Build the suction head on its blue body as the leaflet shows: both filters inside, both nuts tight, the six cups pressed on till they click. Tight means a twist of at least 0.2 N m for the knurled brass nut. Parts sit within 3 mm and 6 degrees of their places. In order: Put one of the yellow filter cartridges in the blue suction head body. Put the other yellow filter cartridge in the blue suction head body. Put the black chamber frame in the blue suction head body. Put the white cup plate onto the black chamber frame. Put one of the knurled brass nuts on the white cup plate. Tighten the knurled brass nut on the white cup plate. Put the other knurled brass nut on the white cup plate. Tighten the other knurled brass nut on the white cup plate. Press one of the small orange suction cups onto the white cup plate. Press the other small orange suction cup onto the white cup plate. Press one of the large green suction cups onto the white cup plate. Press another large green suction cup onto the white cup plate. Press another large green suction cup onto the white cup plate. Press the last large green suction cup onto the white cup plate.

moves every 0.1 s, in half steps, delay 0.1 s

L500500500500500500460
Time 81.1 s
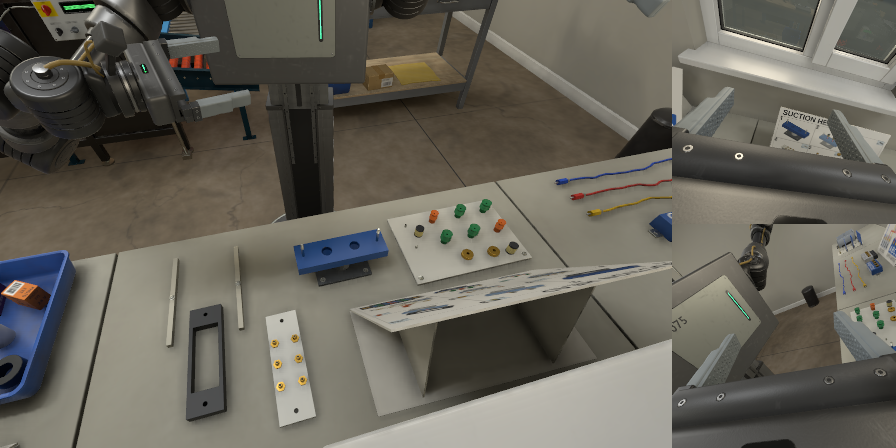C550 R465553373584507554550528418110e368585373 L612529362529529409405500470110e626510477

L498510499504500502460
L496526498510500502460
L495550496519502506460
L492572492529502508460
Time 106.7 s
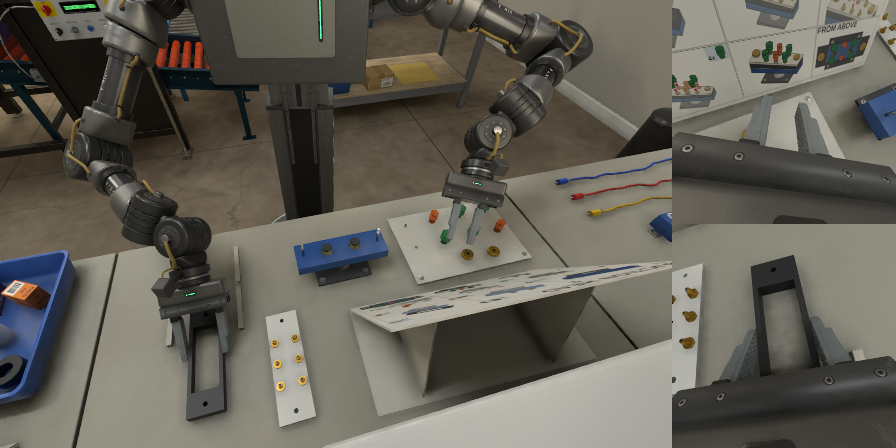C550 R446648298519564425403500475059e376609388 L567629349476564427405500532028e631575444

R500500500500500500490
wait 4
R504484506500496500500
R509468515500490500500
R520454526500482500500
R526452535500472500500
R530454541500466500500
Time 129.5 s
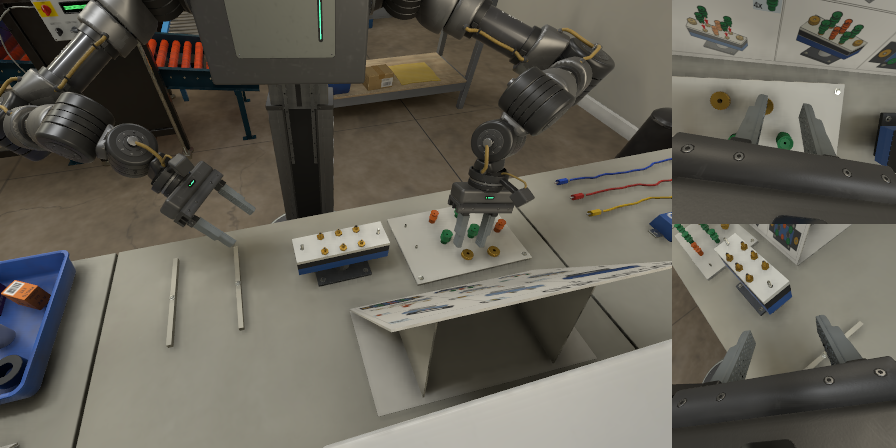C550 R460616347574564479473500404072e352586386 L574634350495592462401492492038e623571412

R384532497500540500500 L514510508532476501500e482444445
R384536497500538500500 L515512506532478501500e480454450
R390540497500536500500 L513516505532478501500e479468457
R401536497500532500500 L508514506528480501500e478476460
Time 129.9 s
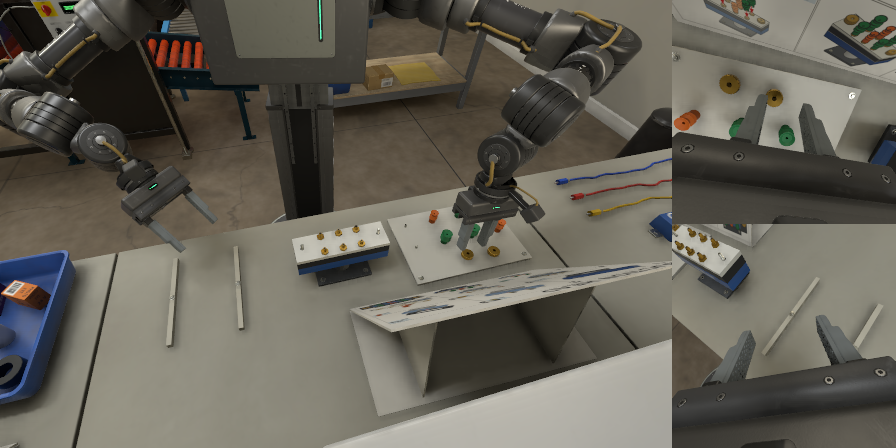C550 R435622346564564459446500416072e336584405 L577636352499599485404495473038e621560401

R423530498500524500500 L505516504520486500500e482486471
R449520498500516500500 L501516503511494500500e488492482
R475510498 L501512503504498500500
R491504501
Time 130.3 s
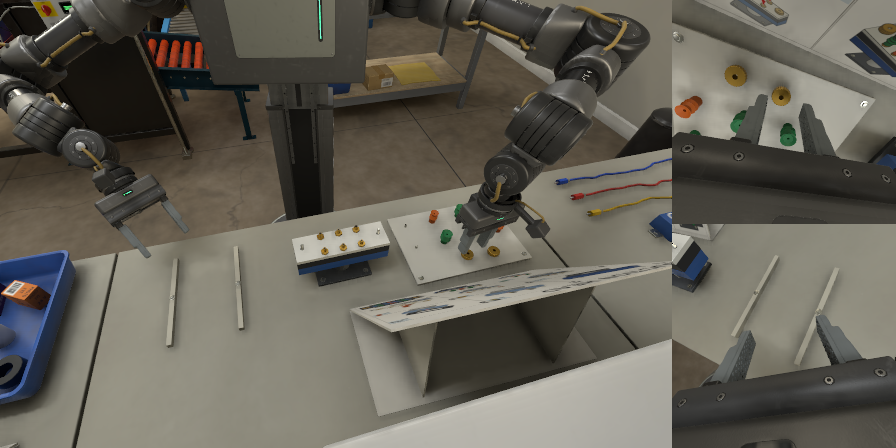C550 R420628346557564449433501426072e329580417 L578638352500600499407499463038e617557395

hold
hold
hold
L499510502500498500500
L501522503e499498497
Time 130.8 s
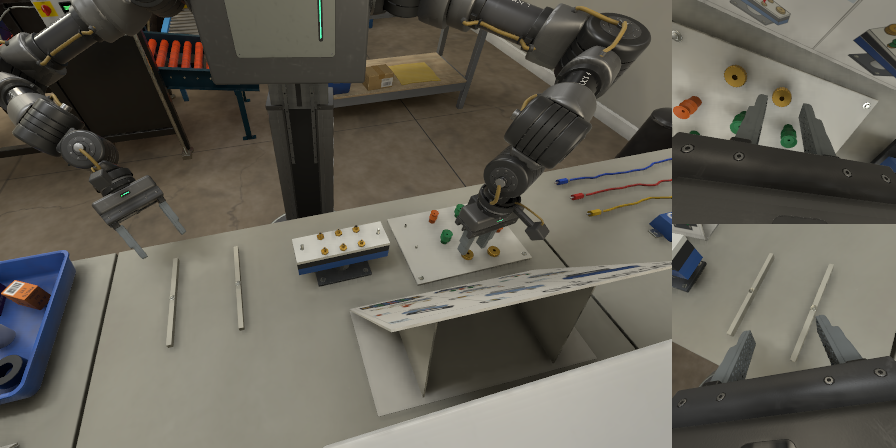C550 R418629346556565448432501427072e328580418 L578639353500600500407500463038e617557395

L503534503e496498494
L501536503e496496494
L499530502e494502493
L499520502e499496497
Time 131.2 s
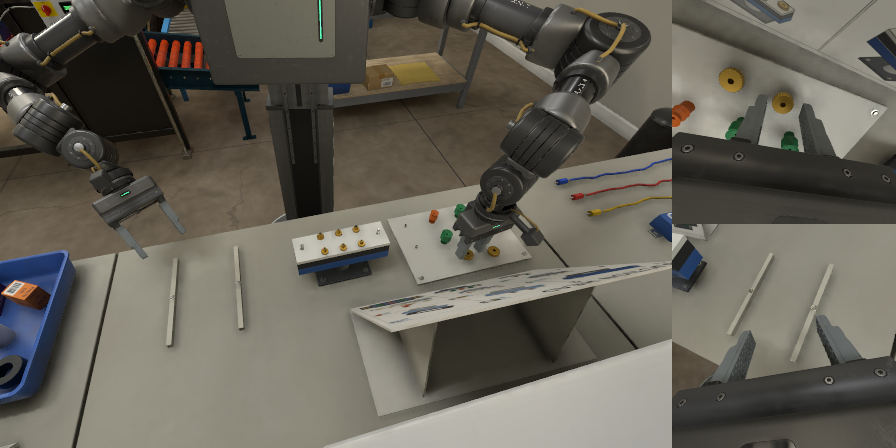C550 R418629346556565448432501427072e328580418 L578645353500600500408500462038e616556394

L502510501
hold
hold
R500500500 L500500500500500500462
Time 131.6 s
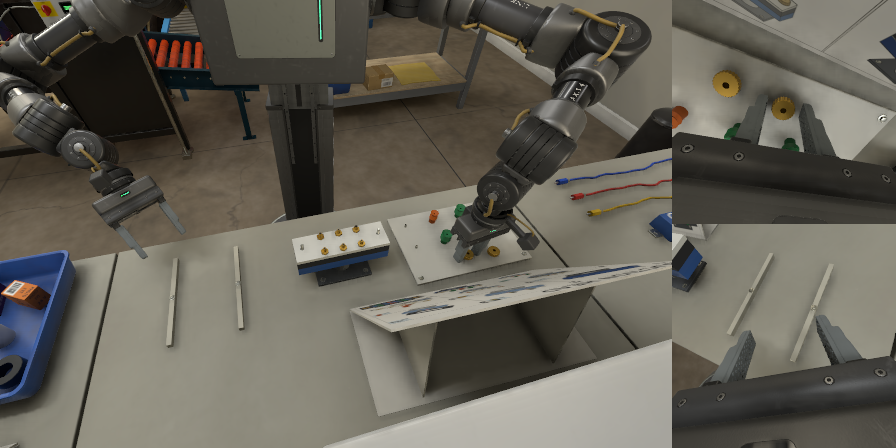C550 R418629346556565448432501427072e328580418 L578648353500600500408500462038e616556394

hold
hold
hold
hold
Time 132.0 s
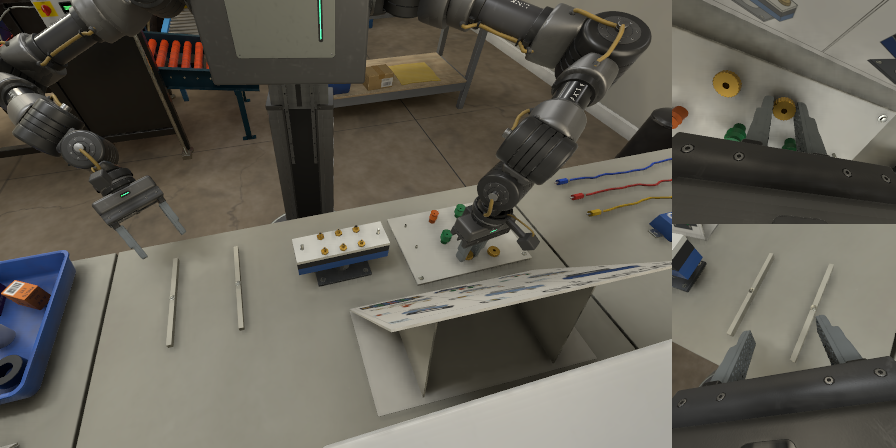C550 R418629346556565448432501427072e328580418 L578648353500600500408500462025e616556394

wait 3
L491484501e495488491
L478470501e492466484
L448454500e479450467
L423446502e463438450
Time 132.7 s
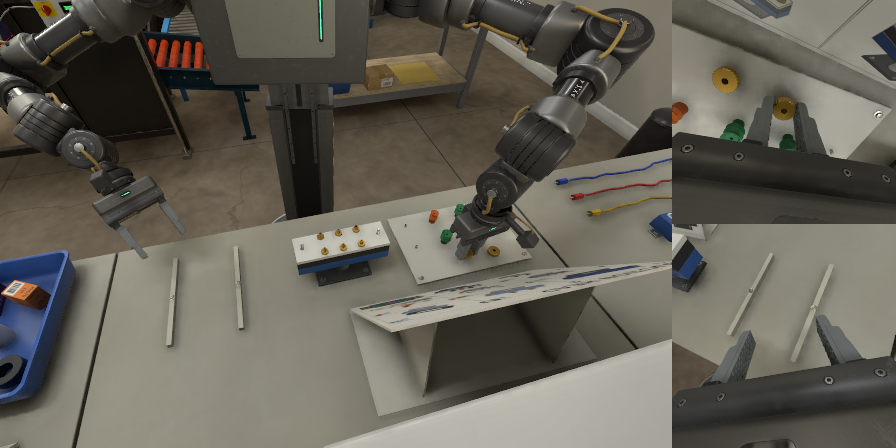C550 R418629345556565448432501427072e328580418 L576645353500600500408500462025e616554393

Re500500500 L403442503e448432439
L399444503e441436438
L394444503e429438437
L393446502e424440440
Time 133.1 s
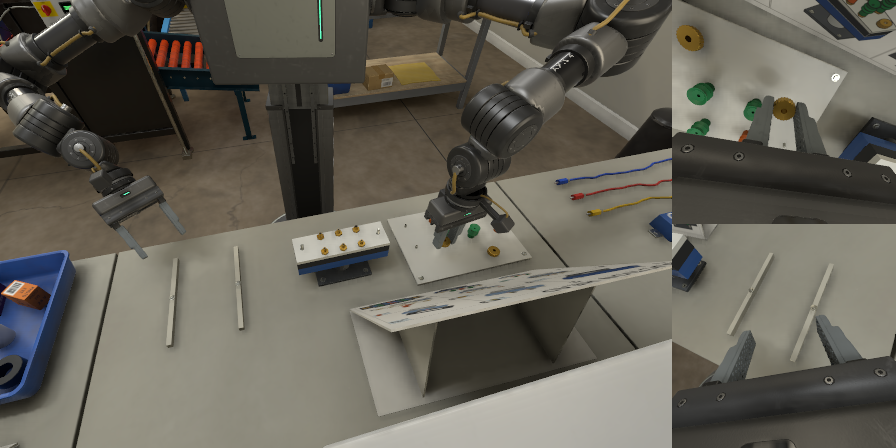C550 R418629346556565448432501427072e328580418 L560635353500600499408500462025e607542382

L394450503e421450445
L394452503e419458451
L399458503e415454455
L412470502e420458464
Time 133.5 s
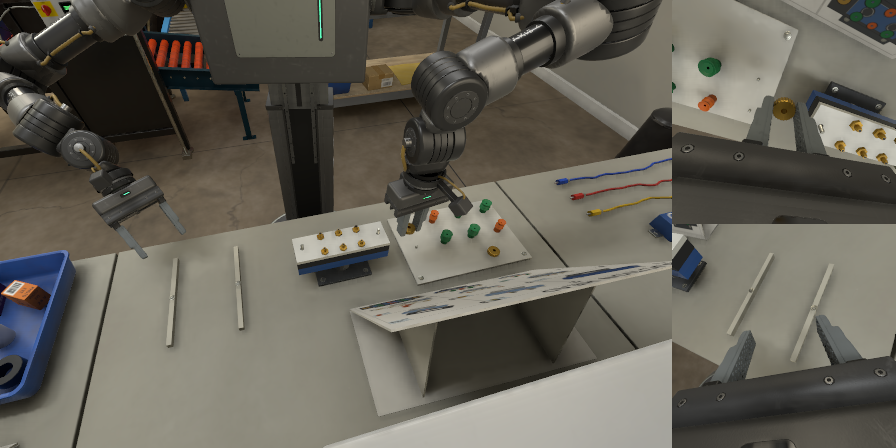C550 R418629346556565448432501427072e328580418 L539625354500600500408500462025e592531371

L441492501e441478475
L471510501
L494514500
L500508500
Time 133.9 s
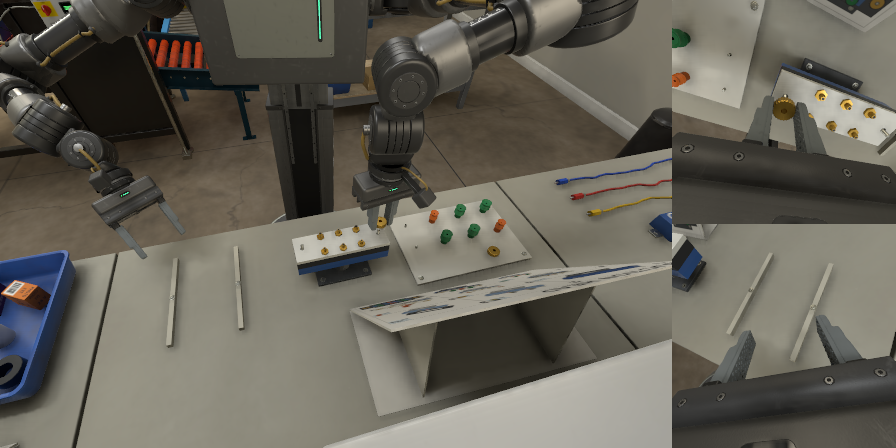C550 R418629346556564448432501427072e328580418 L526622354500600500408500462025e580526366

hold
hold
hold
hold
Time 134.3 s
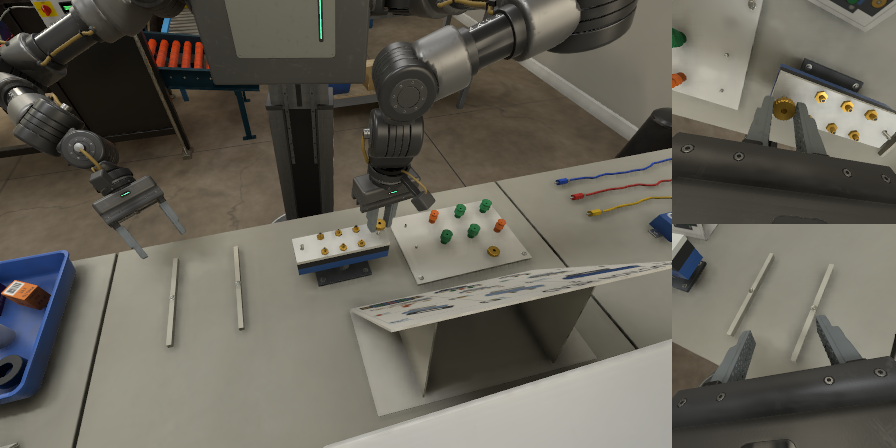C550 R418629346556565448432501427072e328580418 L526623354500600500408500462025e580527366

hold
L502502501
L500504500
L500506500
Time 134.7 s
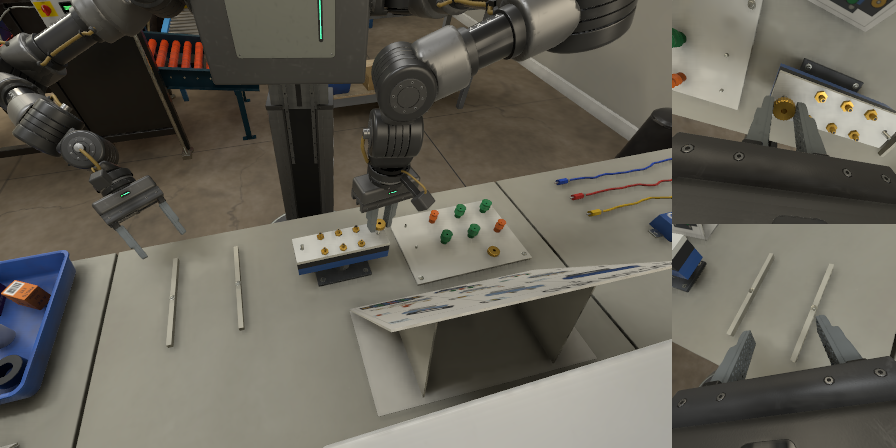C550 R418629345556565448432501427072e328580418 L526623354500600500408500462025e580527365

L500506500
L500508500
L500508500
L500508500
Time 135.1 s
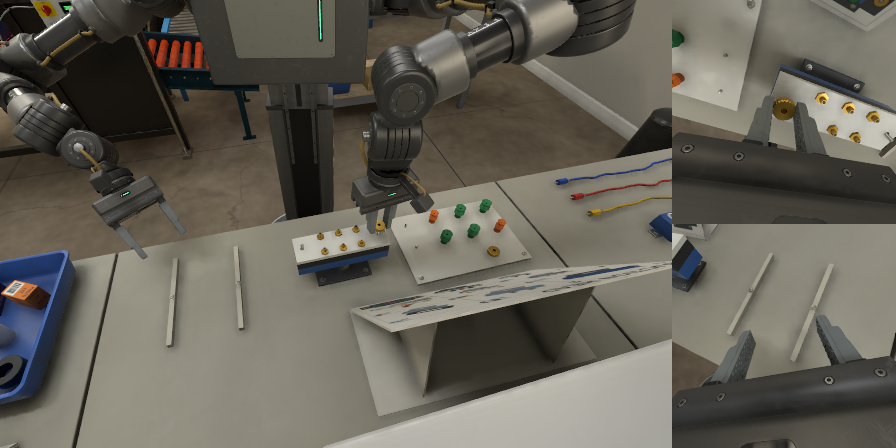C550 R418629346556565448432501427072e328580418 L526625354500600500408500462025e580528365

L500508500
L500508500
L500506500
L500504500
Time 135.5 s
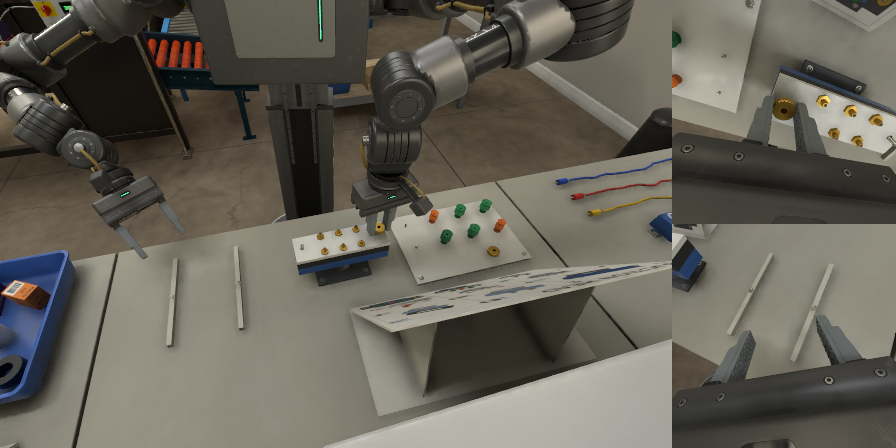C550 R418629346556565448432501427072e328580418 L526626354500600500408500462025e579530365

L500504500
L500506500
L500508500
L500500500
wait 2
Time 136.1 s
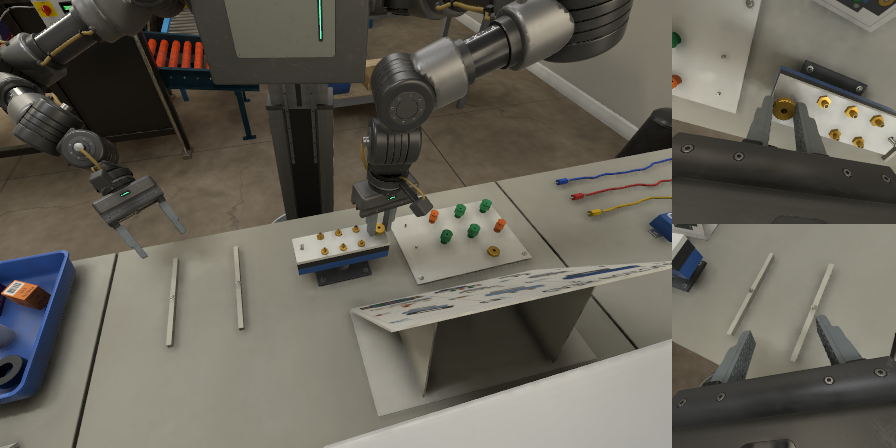C550 R418629346556565448432501427072e328580418 L526627354500600500408500462025e579530365

hold
hold
hold
L498500499500532500500
L498500499500566500500
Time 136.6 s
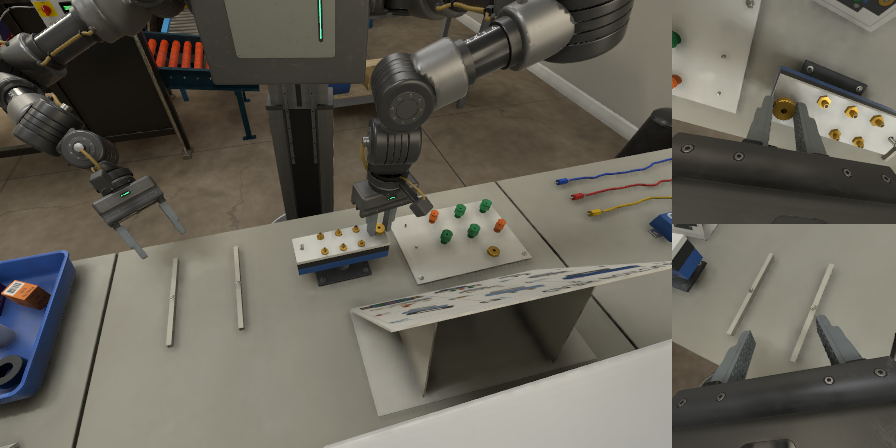C550 R418629346556565448432501427072e328580418 L526627354500600500407500463025e579530365

L498500499500598500500
L498500499500614500500e494488500
L498500499500622500500
L498500499500624500500
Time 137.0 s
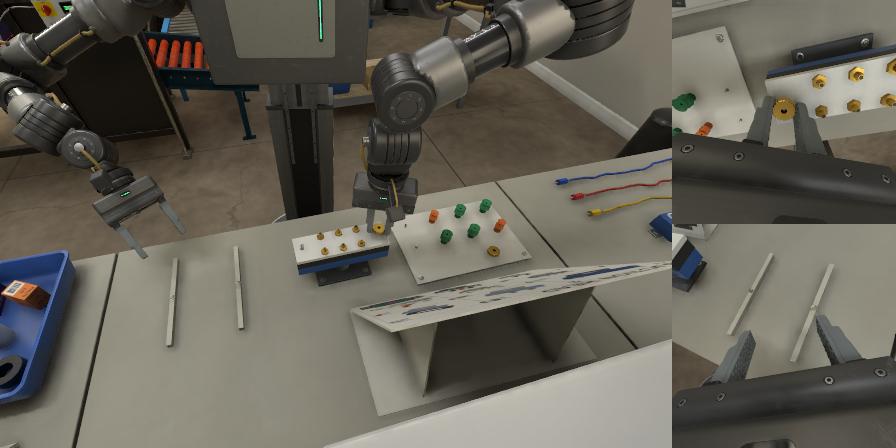C550 R418629346556565448432501427072e328580418 L526627354500600500404500527025e579529365

L498500499500622500500e492486499
L498500499500624500500
L498500499500624500500
L498500499500624500500
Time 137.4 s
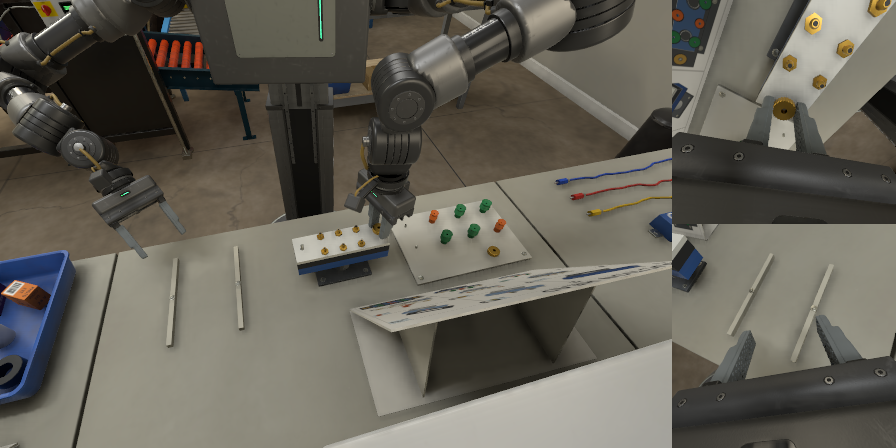C550 R418629346556565448432501427072e328580418 L526627354500600500446500584024e578526365

L498500499500624500500e489484500
L498500499500624500500
L498500499500624500500
L498500499500620500500
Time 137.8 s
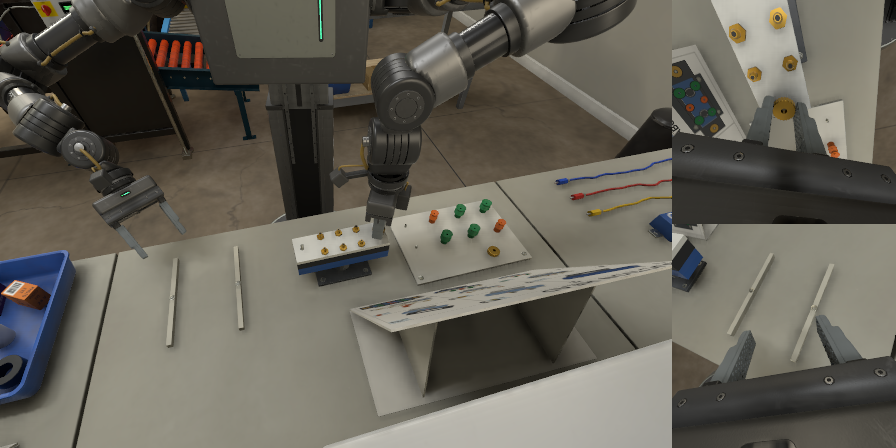C550 R418629346556565448432501427072e328580418 L526627354500600500535500594024e576524365

L498500499500608500500
L498500499500590500510e494488500
L498500499500556500500
hold
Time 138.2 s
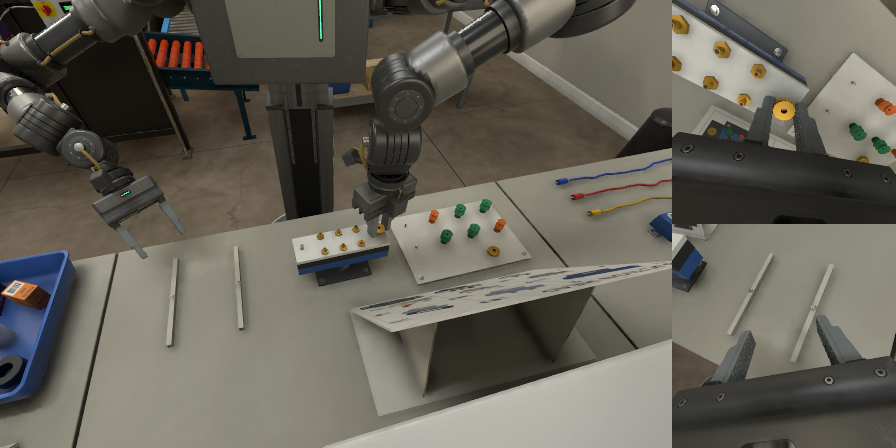C550 R418629346556565448432501427072e328580418 L526627354500600500586500550030e575522365

L500500500500506500500
L502500501500496500500
L502500501500468500500
L502500501500436500500
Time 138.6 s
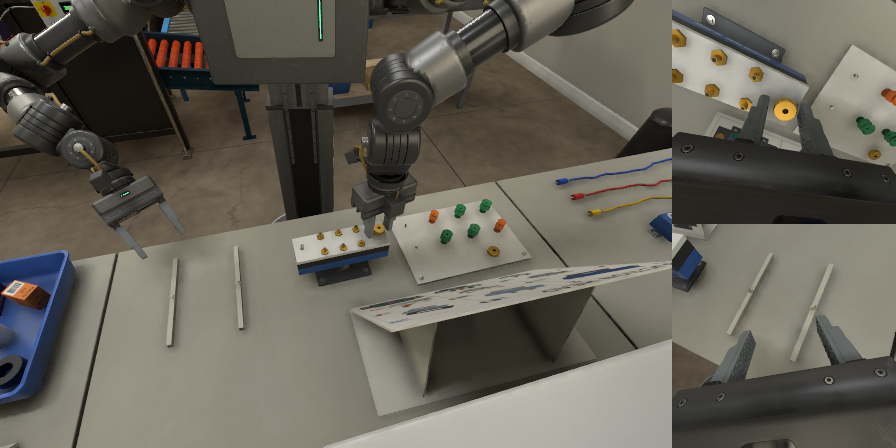C550 R418629346556565448432501427072e328580418 L526627354500600500588500548034e575522365

L500500500500406500500
L500500500500390500500e506508500
L500500500500382500500
L500500500500380500500
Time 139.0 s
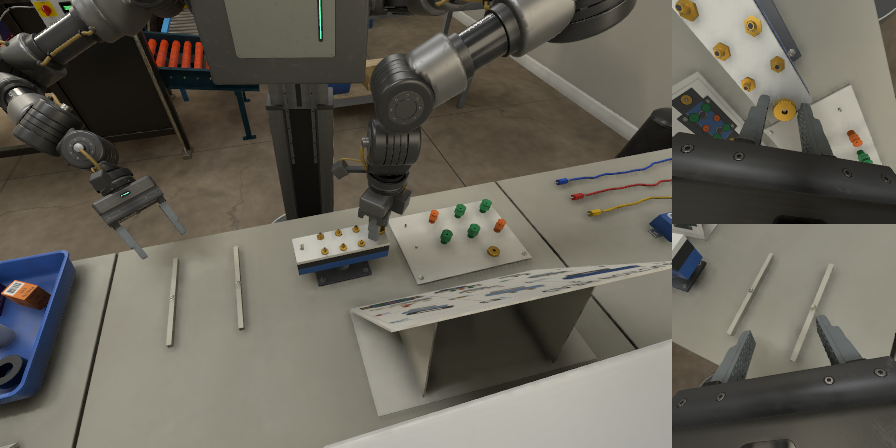C550 R418629346556565448432501427072e328580418 L526627354500600500542500591034e576524365

L500500500500378500500
L500500500500378500500e504510500
L502500501500378500500
L500500500498380499500
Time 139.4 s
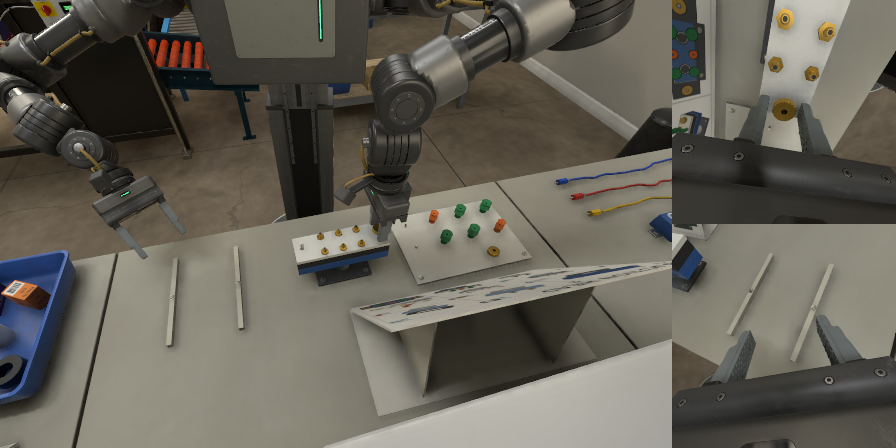C550 R418629345556565448432501427072e328580418 L526627354500600500464500593034e577526365

L499500502498378499500
L500500500500378500500e500508500
L500500500500378500500
L500500500500380500500
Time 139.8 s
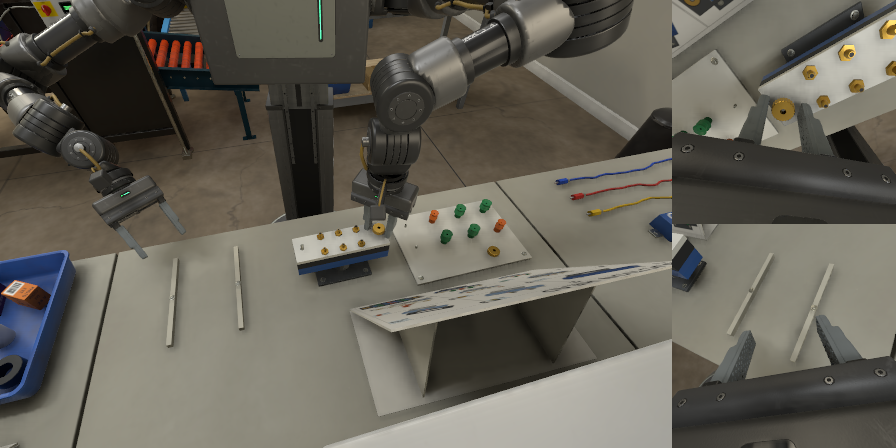C550 R418629346556565448432501427072e328580418 L526627354500600500407500537034e578528365

L499500502500380500500
L500500500500378500500e504508500
L502500501500378500500
L500500500500378500500
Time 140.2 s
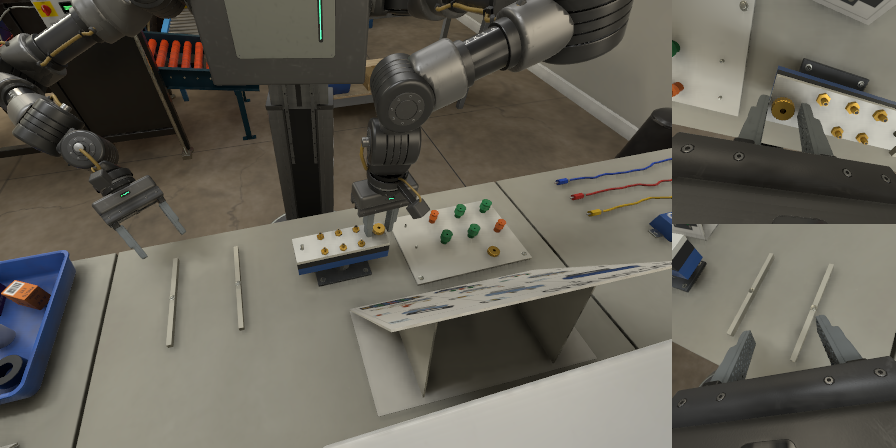C550 R418629345556565448432501427072e328580418 L526627354500600500409500458034e579530365

L500500500500380500500
L500500500500378500500e506510500
L500500500500378500500
L500500500500378500500
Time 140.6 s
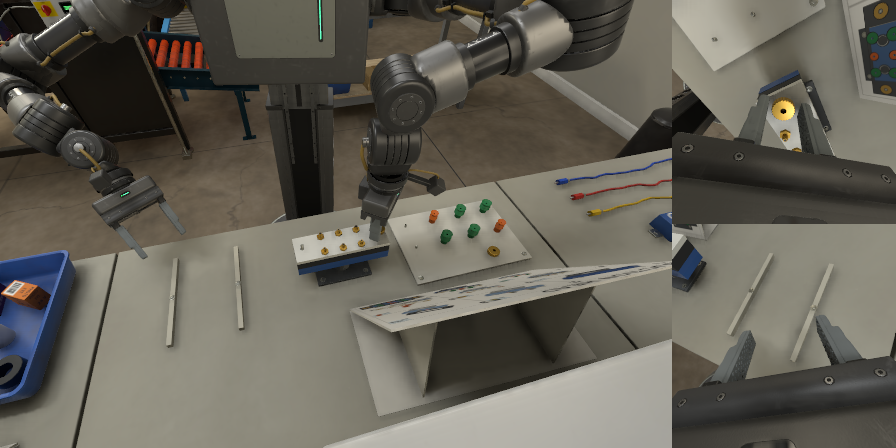C550 R418629345556565448432501427072e328580418 L526627354500600500468500405034e580533365

L500500500500380500500e494490500
L500500500500380500500
L500498500500380500500e494490500
L499500502500380500500
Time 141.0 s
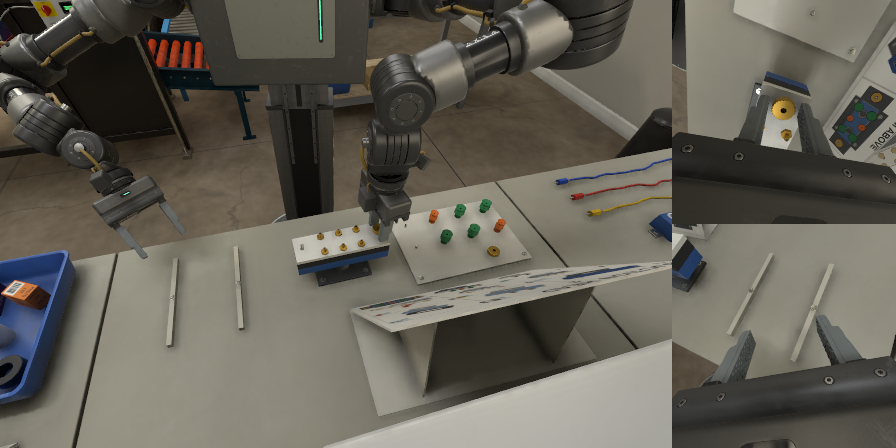C550 R418629346556565448432501427072e328580418 L526627354500600500546500411034e580532365

L500500500500392500500
L500500500500410500500
L502500501500444500500
hold
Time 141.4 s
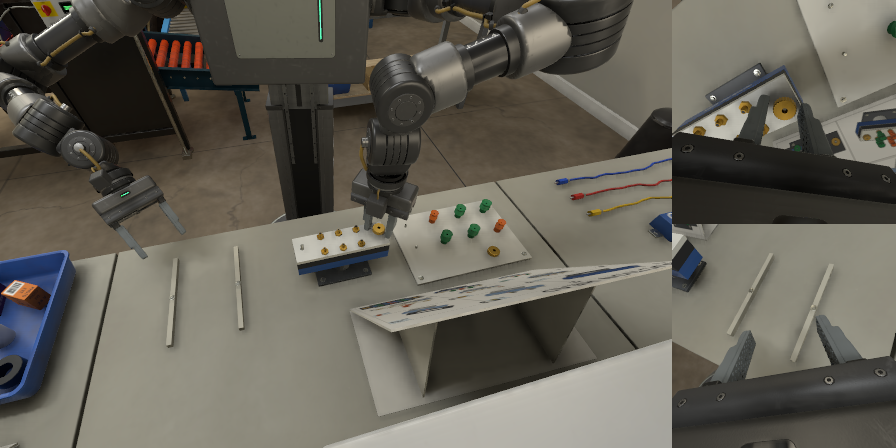C550 R418629346556565448432501427072e328580418 L526627354500600500592500460034e580534365

L500500500
L500500500500500500465
hold
L500500500
hold
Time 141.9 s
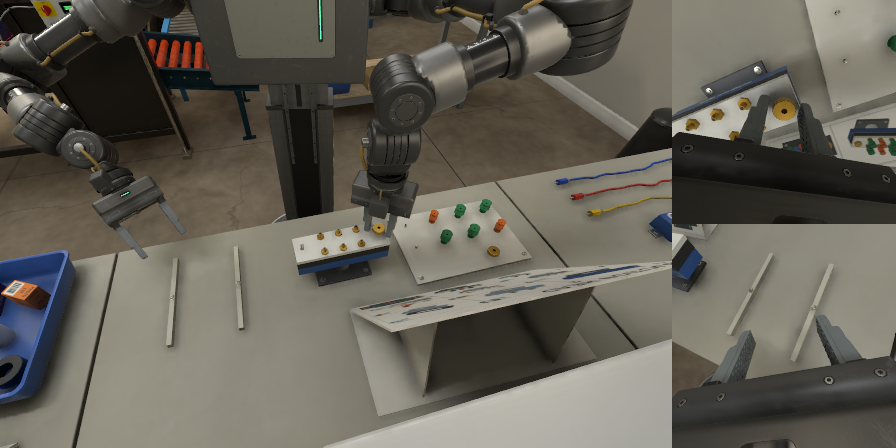C550 R418629346556565448432501427072e328580418 L526627354500600500594500465031e581534365

hold
hold
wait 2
L500500500500532500500e500490500
L500500500500566500500
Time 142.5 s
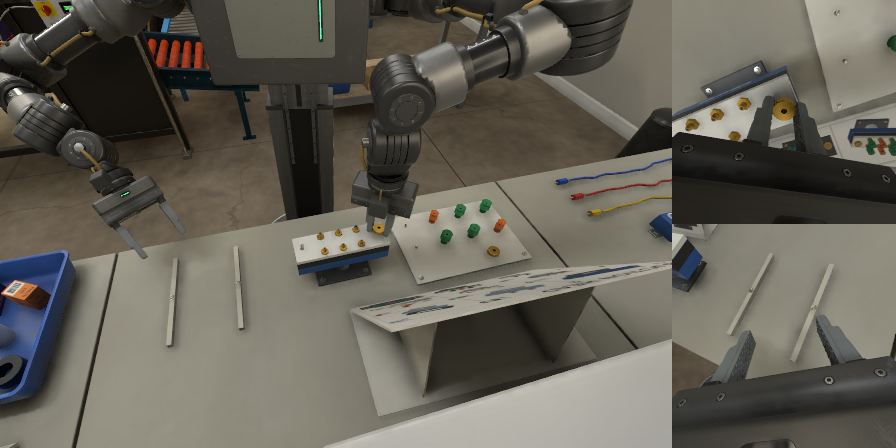C550 R418629346556565448432501427072e328580418 L526627354500600500593500465024e581534365

L500500500500596500500
L500500500500610500500
L500500500500618500500e494486500
L500500500500620500500
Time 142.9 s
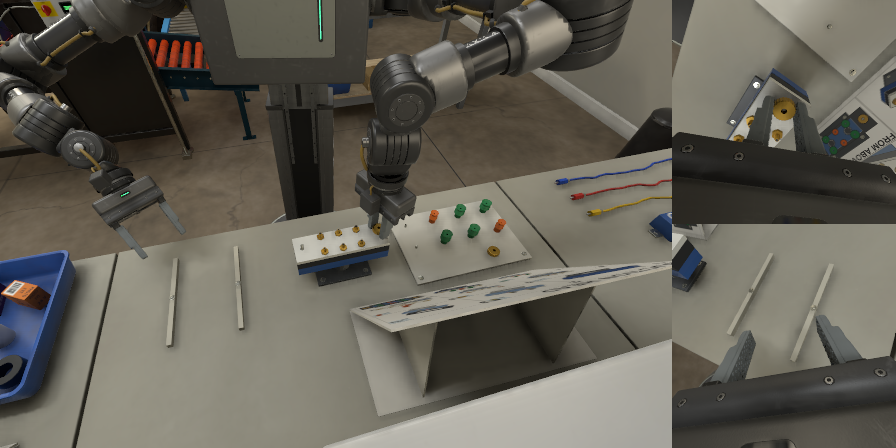C550 R418629346556565448432501427072e328580418 L526627354500600500552500415024e580533365

L500500500500622500500
L500500500500622500500
L500500500500622500500e496484500
L500500500500622500500
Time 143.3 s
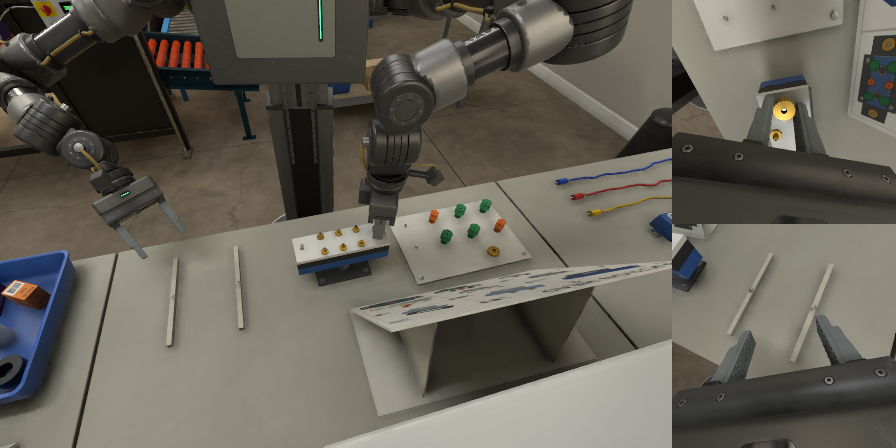C550 R418629346556565448432501427072e328580418 L526627354500600500475500403024e579531365

L500500500500622500500
L500500500500620500500
L500500500500620500500e494486500
L500500500500622500500
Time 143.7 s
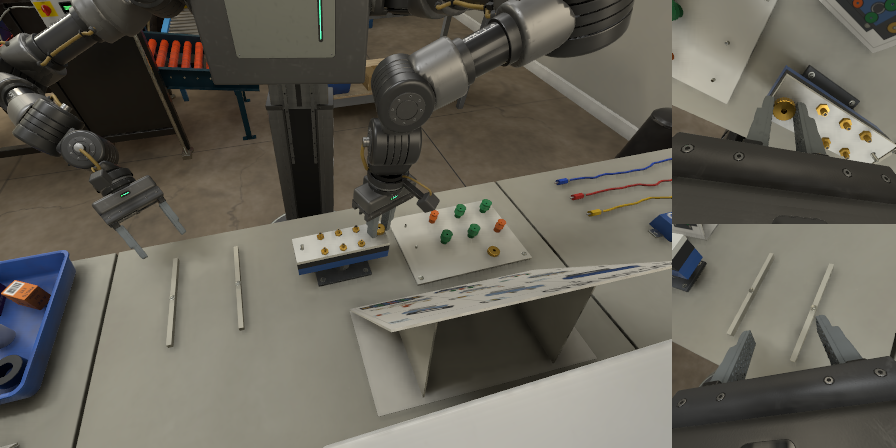C550 R418629346556565448432501427072e328580418 L526627354500600500412500452024e579528365

L498500499501622498500
L498500499501620498500e490486498
L498500499500622500500
L498500499500622500500
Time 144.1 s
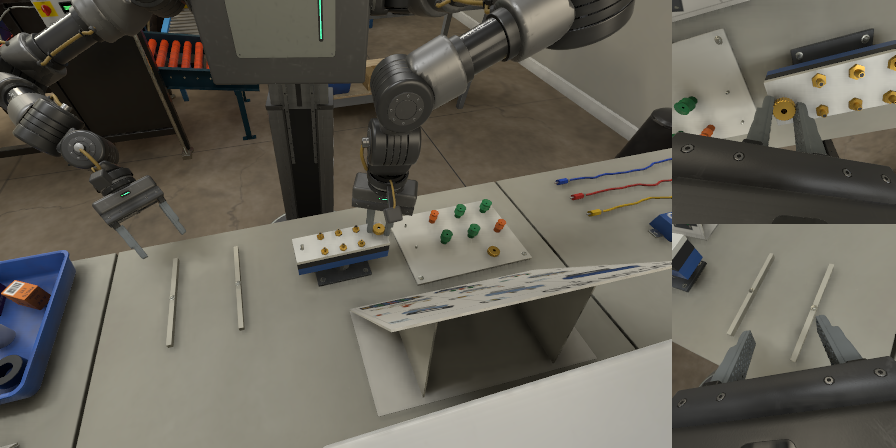C550 R418629346556565448432501427072e328580418 L526627354500600500405500530024e577526365

L498500499500622500500e489484500
L498500499500620500500
L498500499500622500500
L498500499500620500500
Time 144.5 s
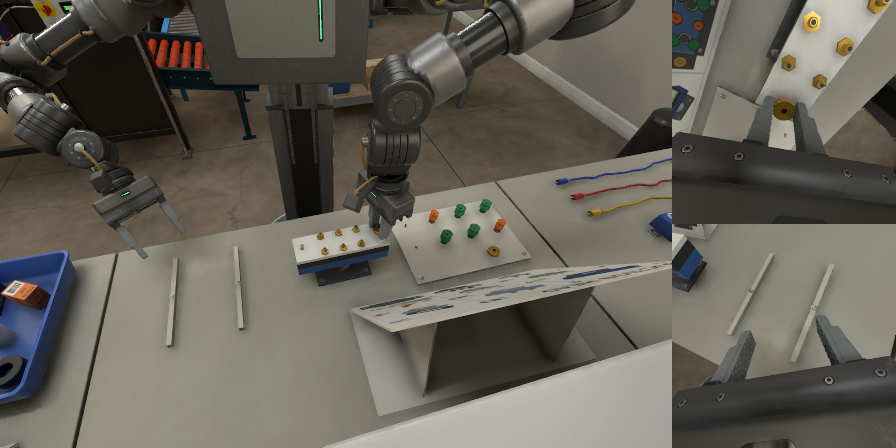C550 R418629346556565448432501427072e328580418 L526627354501600500457500590024e575523365

L498500499500620500500e489486500
L498500499500620500500
L498500499500622500500e504506500
L498500499500620500500
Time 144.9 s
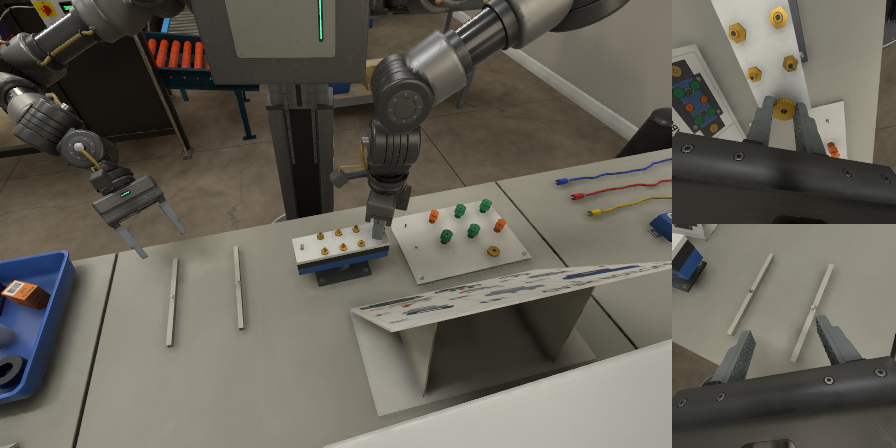C550 R418629346556565448432501427072e328580418 L526627354500600499535500594024e574520365

L498500499500608500500
L498500499500590500510
L498500499500556500500
hold
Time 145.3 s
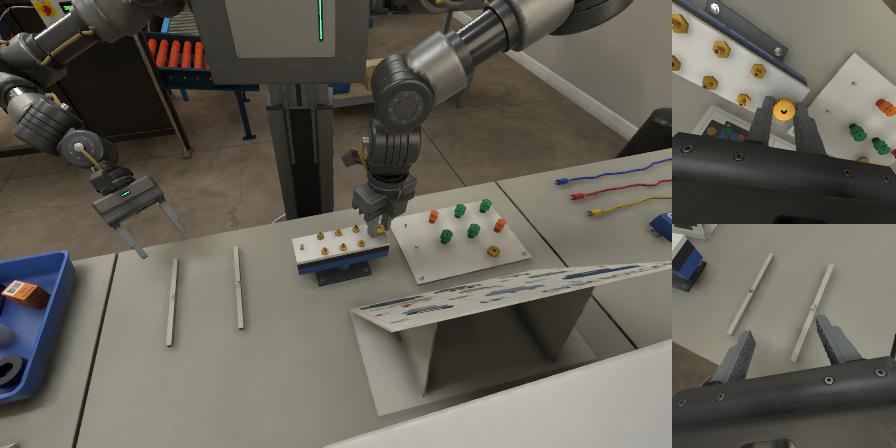C550 R418629346556565448432501427072e328580418 L526627354500600499586500551027e574521365

hold
L502500501500494500500
L502500501500468500500
L502500501500436500500
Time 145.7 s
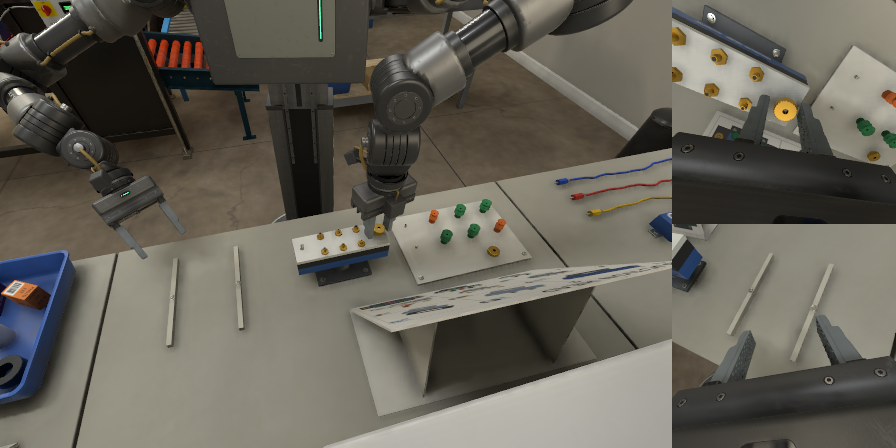C550 R418629346556565448432501427072e328580418 L526627354500600499587500549034e574521365

L500500500500406500500
L500500500500390500500e504508500
L500500500500382500500
L499500502500380500500
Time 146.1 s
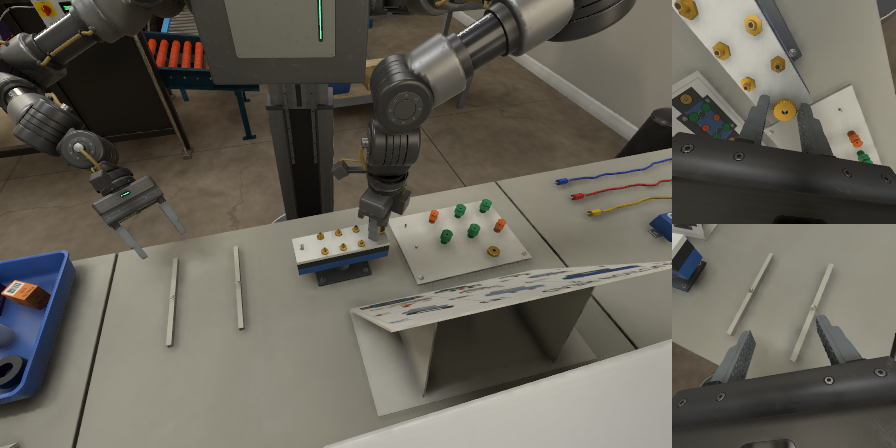C550 R418629346556565448432501427072e328580418 L526627354500600500542500591034e575523365

L499500502500378500500
L500500500500378500500e504510500
L500500500500378500500
L500500500500378500500
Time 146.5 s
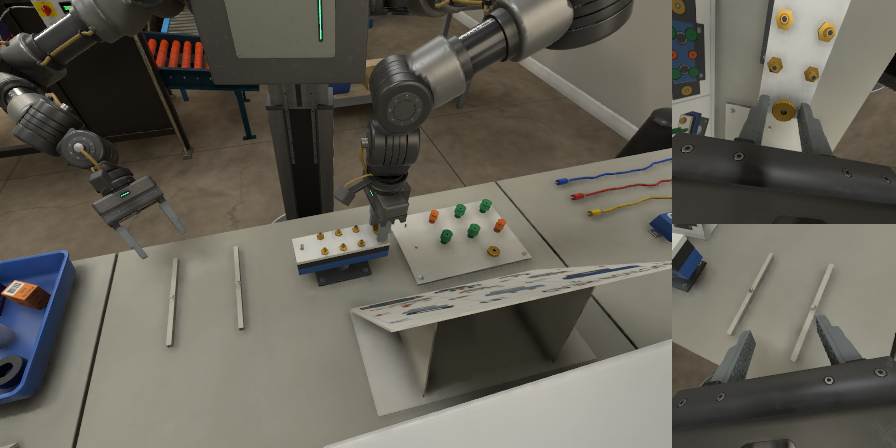C550 R418629346556565448432501427072e328580418 L526627354500600500463500593034e577526365

L500500500500378500500
L500500500498378499500e504506500
L502500501498380499500
L500500500500380500500
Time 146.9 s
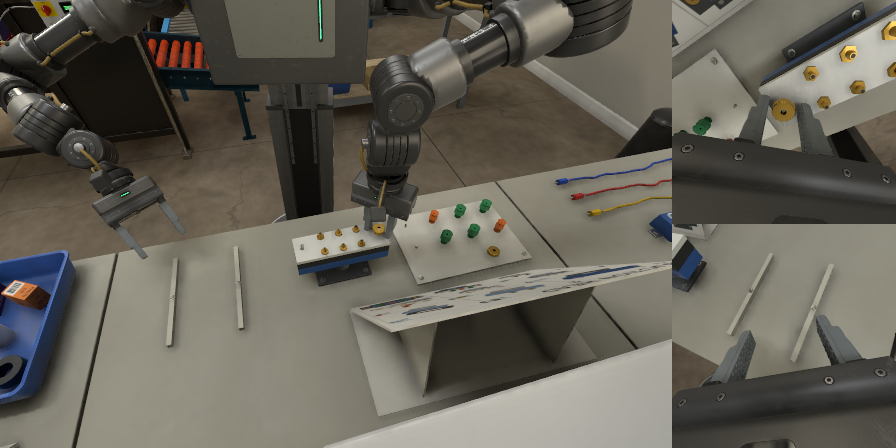C550 R418629345556565448432501427072e328580418 L526627354500600500407500536034e578528365

L500500500500380500500
L500500500500378500500e506510500
L500500500500378500500
L499500502500378500500
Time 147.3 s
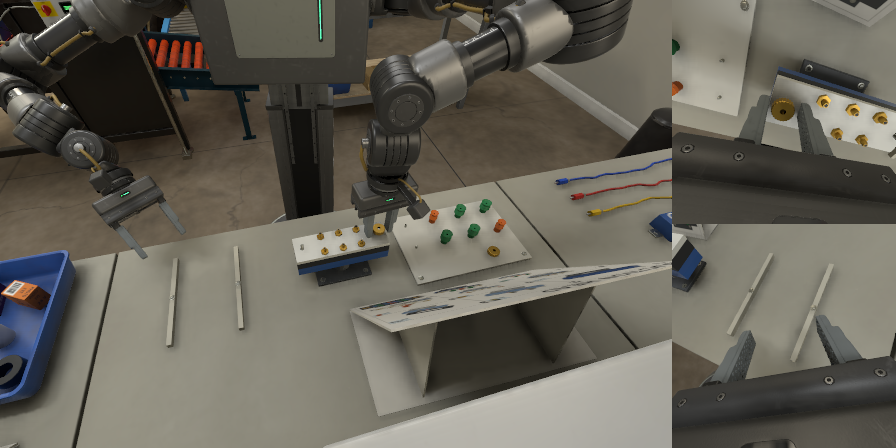C550 R418629346556565448432501427072e328580418 L526627354500600500409500458034e579530365

L500500500500380500500
L500500500500380500500e506508500
L502500501500378500500
L500500500500378500500
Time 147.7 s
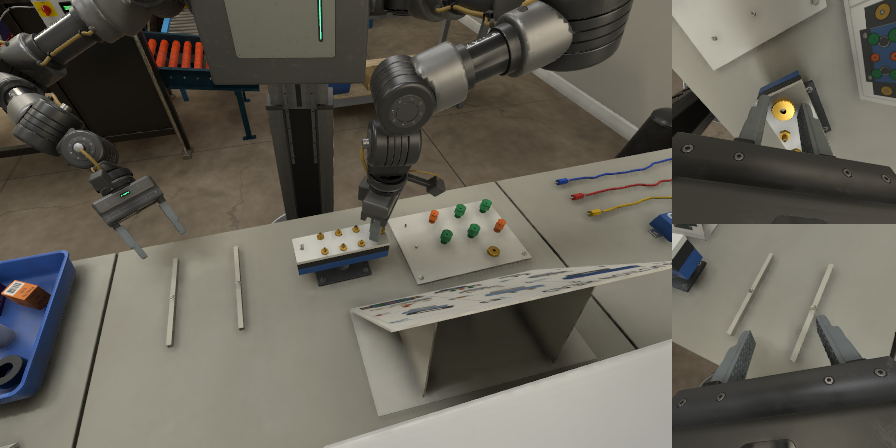C550 R418629345556565448432501427072e328580418 L526627354500600500468500405034e580533365

L500500500500380500500e502508501
L500500500500380500500e494488500
L500498500500378500500
L500498500500380500500e494492500
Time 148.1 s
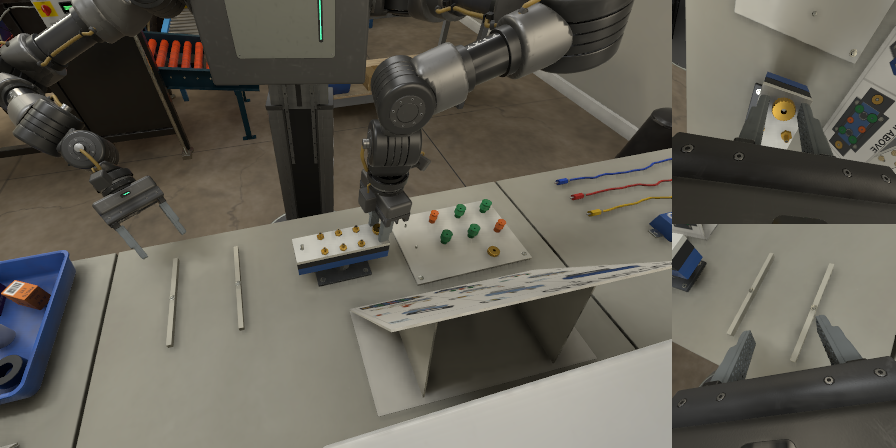C550 R418629345556565448432501427072e328580418 L526627354500600500547500412034e580533365

L499500502500392500500
L500500500500410500500
L500500500500444500500
hold
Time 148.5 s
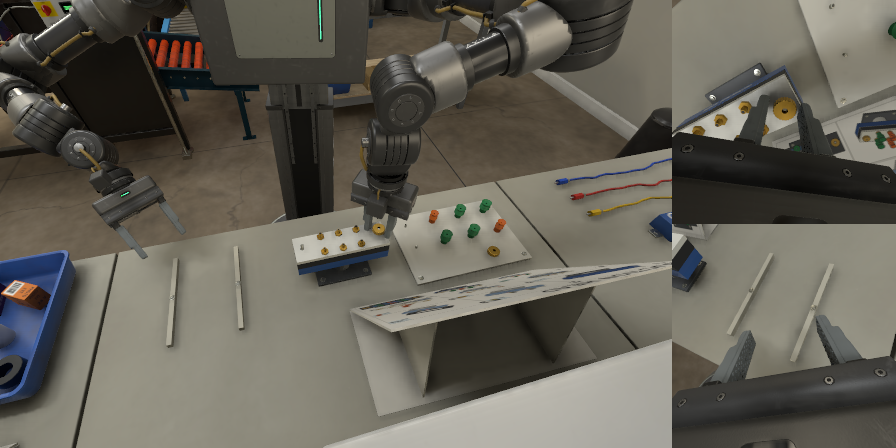C550 R418629346556565448432501427072e328580418 L526627354500600500590500456034e580533365

hold
L502500501500500500466
hold
hold
L500500500
